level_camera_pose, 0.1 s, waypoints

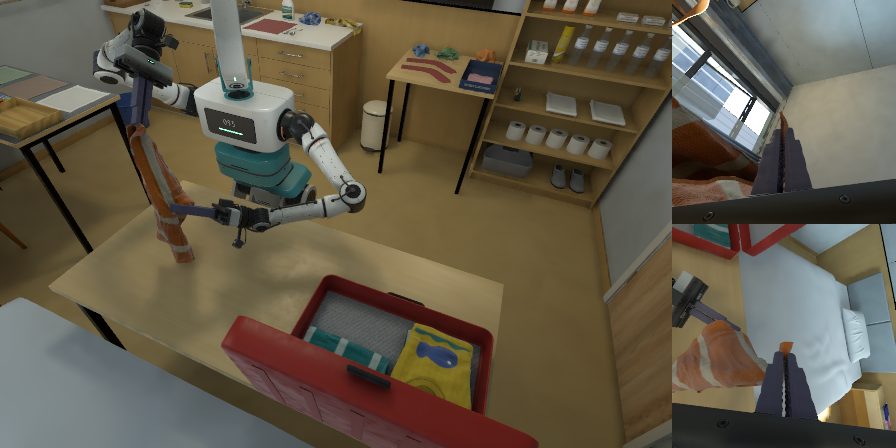R -479 453 841, -2 64 -77, -53 -66 -54, 4. L -426 668 761, -82 -46 -34, 55 -44 -71, 3. Base. Camera 968, 2 69 73, 100 -3 0
R380613460498564423447434446004 L394667440418454466555456429003 B500500500

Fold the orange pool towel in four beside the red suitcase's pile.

R380613460497564423445435448002 L394666440418455464556451433005
